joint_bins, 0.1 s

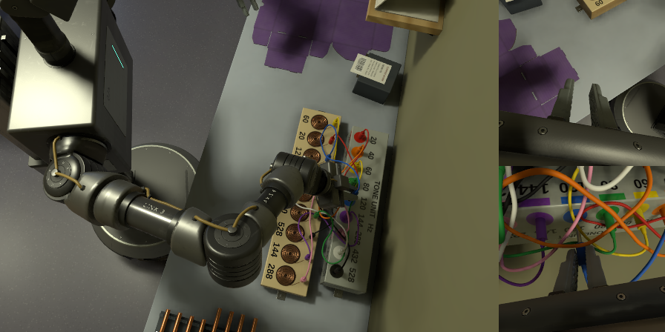R joints 109 34 -124 99 -46 -33 -25, 704 -280 140, 74 -6 -67, 9 100 0, 13. L joints 118 69 -106 127 -55 9 89, 488 291 216, 37 -49 -79, -88 -46 -13, 23. Torso joints 666. Base. Camera 402 -562 1138, 4 36 -93, 100 -9 0

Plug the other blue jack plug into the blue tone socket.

126 128 128 127 130 127 127 0 128 128 128 128 128 128 128 52 128 128 128 128
